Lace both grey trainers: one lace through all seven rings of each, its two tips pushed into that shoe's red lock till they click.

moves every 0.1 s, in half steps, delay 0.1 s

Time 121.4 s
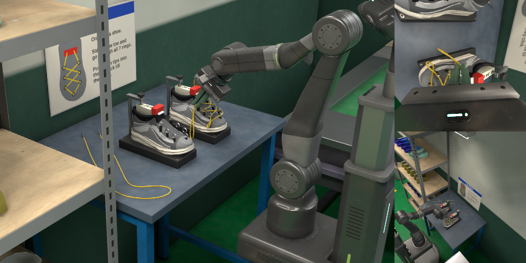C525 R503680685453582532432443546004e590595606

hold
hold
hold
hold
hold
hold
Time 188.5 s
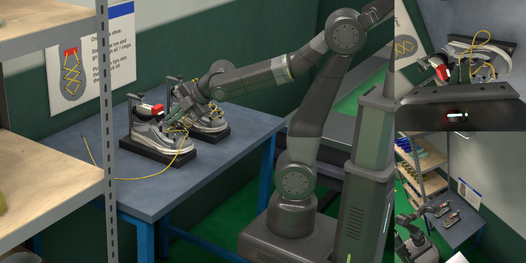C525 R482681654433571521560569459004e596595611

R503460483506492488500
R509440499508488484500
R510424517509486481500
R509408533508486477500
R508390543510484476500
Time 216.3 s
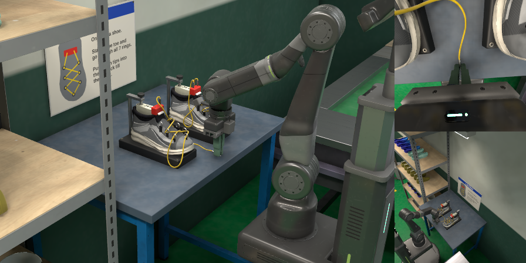C525 R522709654500600500557500582004e582593613

hold
hold
R500500500500500500510
hold
hold
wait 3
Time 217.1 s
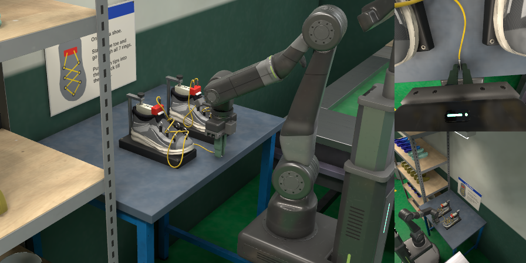C525 R523709653500600500557500582014e583594612

R495500503
R487500509
R480500514
R479500515
R480502514
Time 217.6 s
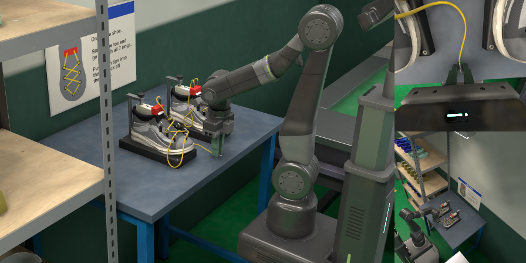C525 R520709655500600500557500582014e580593614

R484504512
R490504507
hold
hold
R498502501500500500486
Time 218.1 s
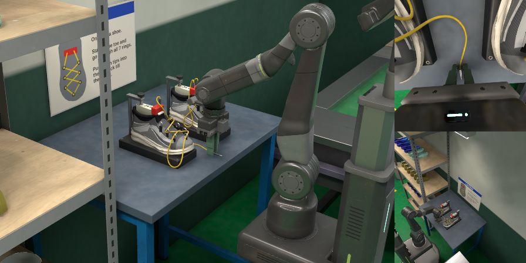C525 R517709657500600500557500582014e576593615

hold
hold
hold
R500500500501502502500
R498486501501514504500
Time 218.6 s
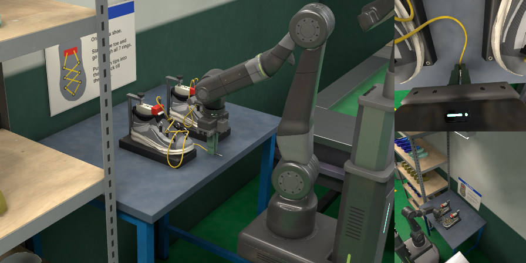C525 R517709657500600500557500582004e575593615

R497470502503530508500
R492452503505548514500
R488440504505564521500
R480438507501574526500
R471444511498578528500
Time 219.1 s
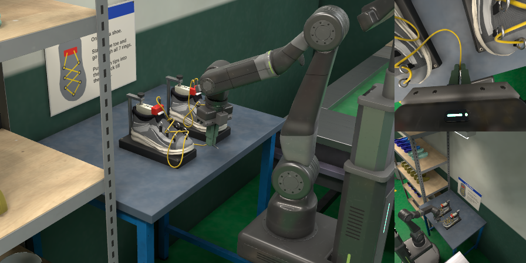C525 R515700658490599505581505558004e586594611

R462454515495580531500
R457464516493580532500
R454468518493578532500
R454470518493576532500
R460474516494566529500
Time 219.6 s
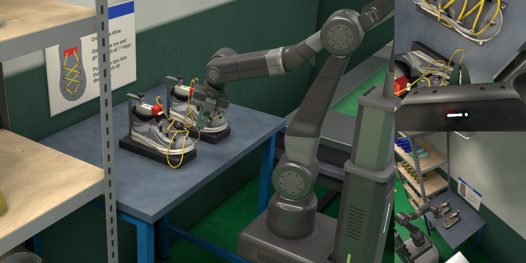C525 R505688662470594516594532489004e594595608

R466482512494554526500
R471494501497536517500
R474502491499518508500
R484504492500508503500
hold
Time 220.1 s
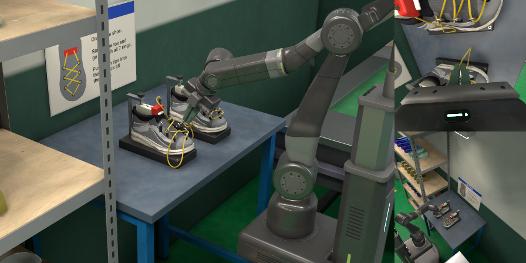C525 R496684663462588527573547451004e593595610

hold
hold
hold
R495500493
R490500485
R486500480
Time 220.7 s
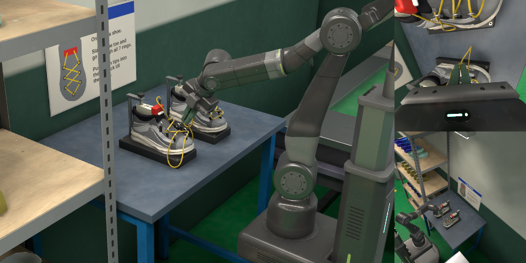C525 R495684662462588527573547450004e593595611

R488500479
R486500480498500501500
R487500482
hold
R498500497
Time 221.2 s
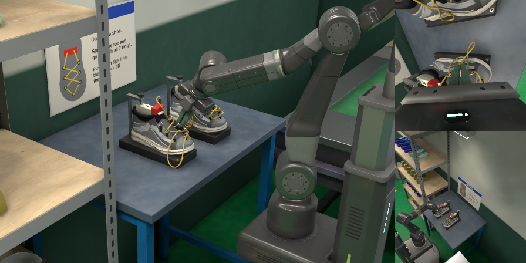C525 R491684657462588527572547449004e592594612

R500500500
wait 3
R500500500500500500510
R500500500500500500509
hold
hold
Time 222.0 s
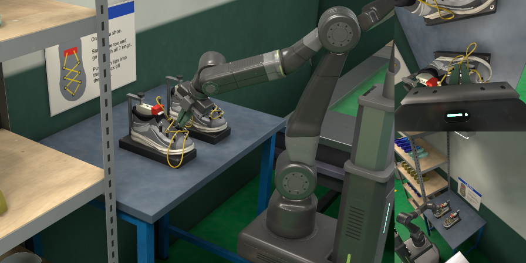C525 R491684657461588527572547449004e592594613

hold
hold
R500498500
R505486497498498501500
R510476490497496502500
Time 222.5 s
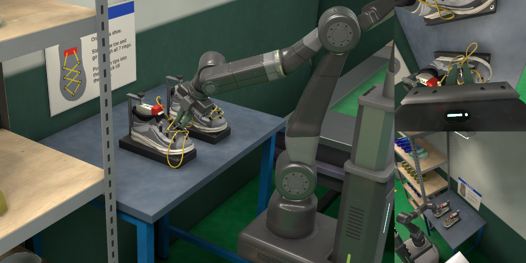C525 R491684657461588527572547449013e592595613

R504480482487494506500
R491490477477488509500
R481504479475488510500
R478514483481490508500
R481520491489494505500
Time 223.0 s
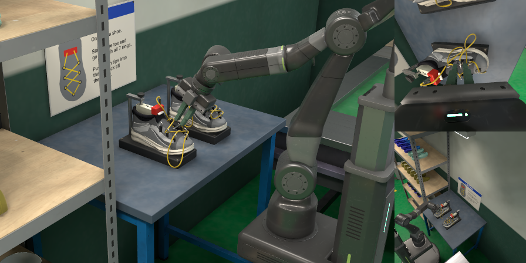C525 R490681652454588511573545449013e595595611

R486522498
hold
R498506501
hold
hold
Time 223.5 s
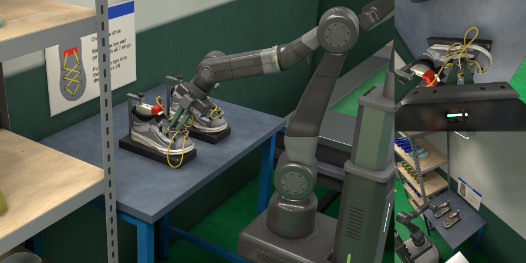C525 R487685651452587506574544449013e591594611

hold
R498504501500500500493
R498504501500500500493
R500504500500500497494
hold
R498504501
R498502501500500500495
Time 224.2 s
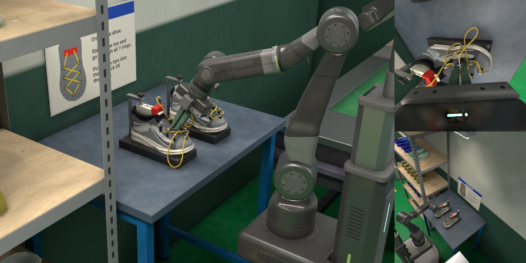C525 R487685651452588506574544449005e591594611

hold
hold
hold
hold
R499502498
R494496487
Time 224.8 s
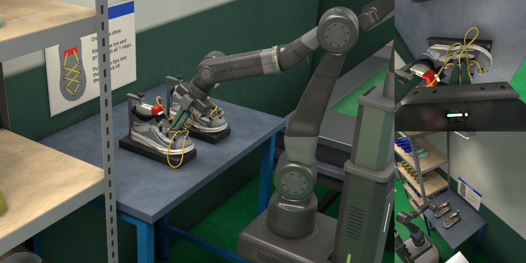C525 R487685651452587506574544449004e591594611

R488488476502498499500
R489468474507492495500
R493448476511486492500
R480428472513482491500
R464414467512482489500
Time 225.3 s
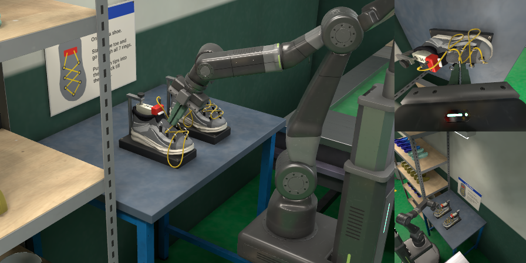C525 R485676645455589508579544457004e594595612

R453400462514480488500
R448394458515478487500
R446390458515478487500
R446390458514478488500
R446390458514478488500
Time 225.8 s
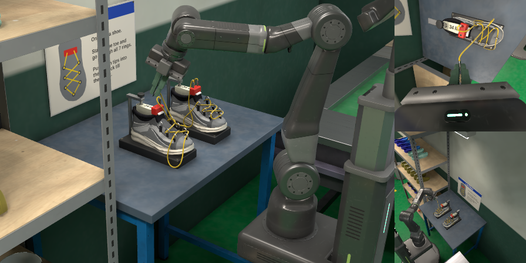C525 R472648634464592513590538479004e586594616

R447392459515478487500
R452402463514480488500
R458418468511484492500
R469442478508486494500
R481470487505486494500
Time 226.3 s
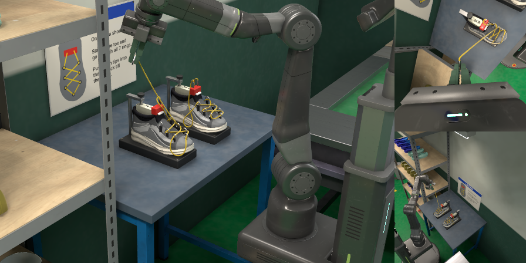C525 R459622624471594518595530500004e566594613

R493504497504484495500
R502536503503480493500
R510568507503470490500
R514594510504460488500
R517616510504450485500
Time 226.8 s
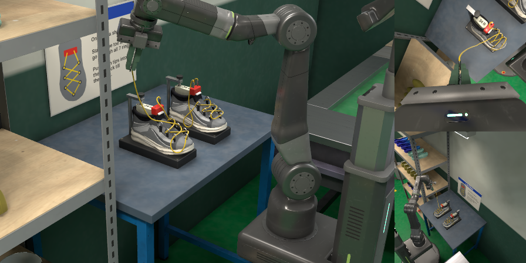C525 R458631624474595516595522522004e563594613

R518626512504446482500
R519630513504444482500
R521630512504444482500
R526628506503450483500
R533622498501456484500
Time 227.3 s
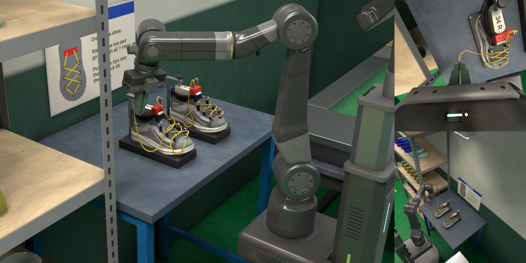C525 R463666627484598509574506567004e564594614

R542610487501466487500
R550596477497478490500
R556584468495488489500
R561578462495496489500
R562574459493500490500
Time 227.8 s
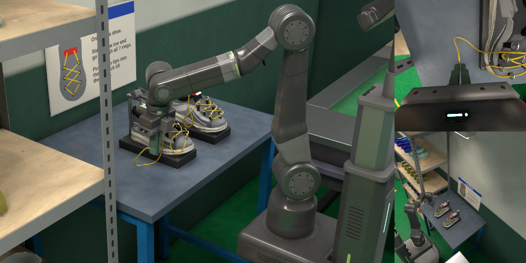C525 R476693621494600504557500582004e562594613

R560568460494500492500
R552552466495500493500
R544536472497500495500
R535520477
R527510483
